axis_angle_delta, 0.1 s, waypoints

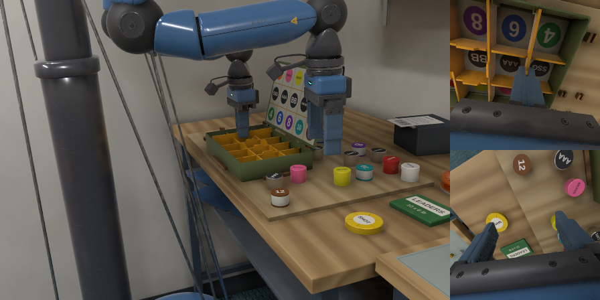R 315 -280 137, 0 0 -100, 22 97 0, 94. L 293 109 58, 0 0 -100, -1 100 0, 2. Base. Camera -80 -958 376, 27 91 -31, 95 -31 -6

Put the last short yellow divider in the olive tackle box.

right position: 0.0 0.0 0.1
left position: 0.0 0.0 -1.0; rotation: -0.20 -0.21 0.96 0.5; gripper: 0.0
base: 0.0 0.0 0.0
